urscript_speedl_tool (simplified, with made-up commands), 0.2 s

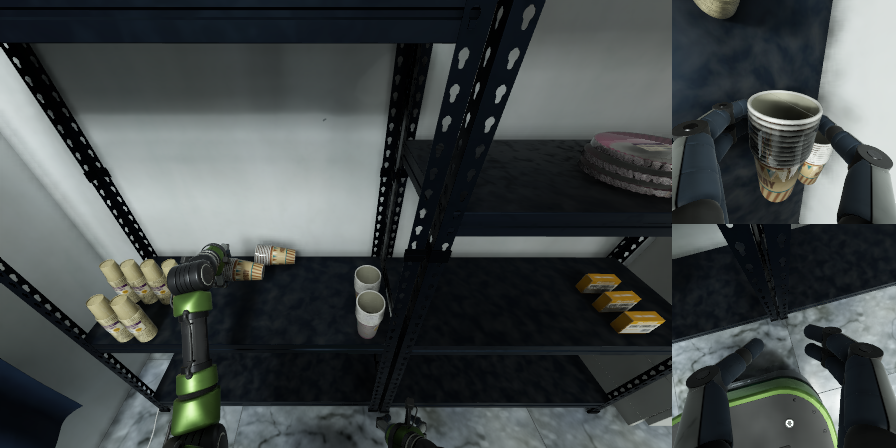R 172 845 214, 12 84 52, 98 -3 -18, 44, tips 0 -31 145, 12 30 146, -12 31 146. L -356 620 558, -12 86 49, 4 -49 87, 70, tips 0 43 145, 12 -43 147, -12 -43 147. Base. Head 0 38. Camera 1277, 0 62 79, 100 0 0

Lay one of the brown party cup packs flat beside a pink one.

right: speedl(in_tool([0.002, 0.000, 0.005, 0.00, 0.00, 0.00]), a=5)
right: rq_move(165)
right: set_thumb([0.000, 0.000, 0.000])
right: set_index([0.000, 0.000, 0.000])
right: set_middle([0.000, 0.000, 0.000])
left: speedl(in_tool([-0.001, 0.002, 0.009, 0.00, 0.00, 0.00]), a=5)
left: rq_move(145)
left: set_thumb([0.000, 0.000, 0.000])
left: set_index([0.000, 0.000, 0.000])
left: set_middle([0.000, 0.000, 0.000])
set_base([-0.054, 0.000, 0.00])
set_head([0.00, 0.00])
